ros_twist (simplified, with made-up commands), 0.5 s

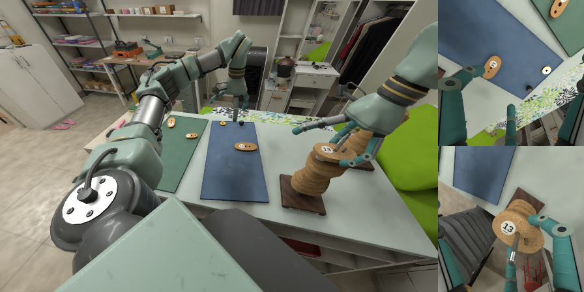R 490 21 259, -11 19 -98, 50 -84 -22, 115, tips 0 -112 126, 37 20 147, -37 21 147. L 541 397 190, 0 0 -100, -26 97 0, 136, tips 0 112 126, 50 -29 147, -51 -29 147. Base. Head 43 45. Camera 86 57 541, 51 48 -71, 68 -73 0

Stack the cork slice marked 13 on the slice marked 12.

right_twist: {linear: {x: 0.000, y: -0.001, z: -0.027}, angular: {x: 0.00, y: 0.00, z: 0.00}}
right_gripper: {position: 0.099}
right_thumb: {thumb_x: 0.000, thumb_y: 0.000, thumb_z: 0.000}
right_index: {index_x: 0.000, index_y: 0.000, index_z: 0.000}
right_middle: {middle_x: 0.000, middle_y: 0.000, middle_z: 0.000}
left_twist: {linear: {x: 0.000, y: 0.000, z: 0.000}, angular: {x: 0.00, y: 0.00, z: 0.00}}
left_gripper: {position: 0.136}
left_thumb: {thumb_x: 0.000, thumb_y: 0.000, thumb_z: 0.000}
left_index: {index_x: 0.000, index_y: 0.000, index_z: 0.000}
left_middle: {middle_x: 0.000, middle_y: 0.000, middle_z: 0.000}
cmd_vel: {linear: {x: 0.000, y: 0.000}, angular: {z: 0.000}}
head: {pan: 0.00, tilt: 0.00}
